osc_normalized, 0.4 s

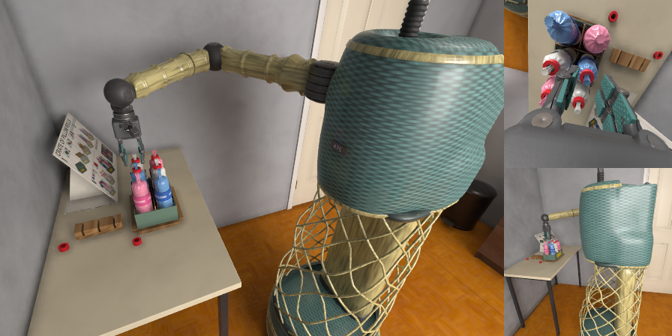R 694 -464 251, 1 1 -100, 100 -10 1, 40. Base. Camera 743 433 737, -44 -72 -54, -87 49 5

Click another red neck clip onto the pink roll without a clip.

[0.336, 0.085, 0.007, 0.005, 0.000, -0.051, 0.34, 0.000, 0.000, 0.000]
